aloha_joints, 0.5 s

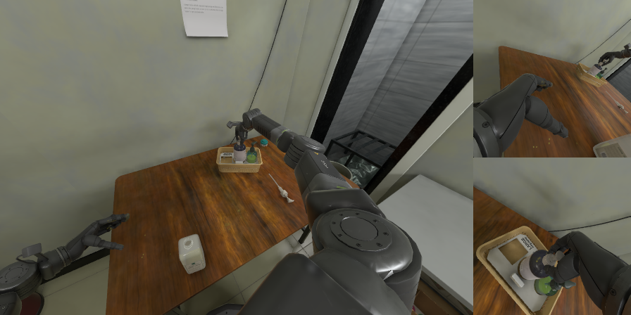R joints 68 53 -57 46 62 -53 13, 612 -586 175, 1 -2 -100, 93 -37 2, 19, tips 15 30 124, 21 66 126, 4 62 125, -13 58 122, -28 60 109. L joints 40 26 -41 64 111 -52 -7, 533 54 115, -34 -84 -42, -93 37 0, 96, tips 15 12 123, 21 -103 125, 4 -106 126, -12 -107 122, -27 -103 103. Torso joints 321. Base. Head -42 38. Camera 68 -60 674, 57 -53 -63, -67 -74 1
[0.698, 0.453, -0.723, 1.120, 1.940, -0.914, -0.116, 1.00, 0.015, 0.012, 0.123, 0.021, -0.103, 0.125, 0.004, -0.106, 0.126, -0.012, -0.107, 0.122, -0.027, -0.103, 0.103, 1.182, 0.928, -0.994, 0.796, 1.074, -0.921, 0.225, 0.20, 0.015, 0.030, 0.124, 0.021, 0.066, 0.126, 0.004, 0.062, 0.125, -0.013, 0.058, 0.122, -0.028, 0.060, 0.109, 0.321, 0.000, 0.000, 0.000, -0.732, 0.664]

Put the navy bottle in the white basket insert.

[0.697, 0.453, -0.723, 1.120, 1.940, -0.914, -0.117, 1.00, 0.015, 0.012, 0.123, 0.021, -0.106, 0.124, 0.004, -0.106, 0.126, -0.012, -0.106, 0.122, -0.028, -0.105, 0.102, 1.173, 0.913, -0.993, 0.777, 1.070, -0.904, 0.223, 0.04, 0.018, 0.057, 0.113, 0.020, 0.042, 0.117, 0.004, 0.058, 0.123, -0.013, 0.058, 0.122, -0.027, 0.061, 0.109, 0.321, 0.000, 0.000, 0.000, -0.732, 0.664]
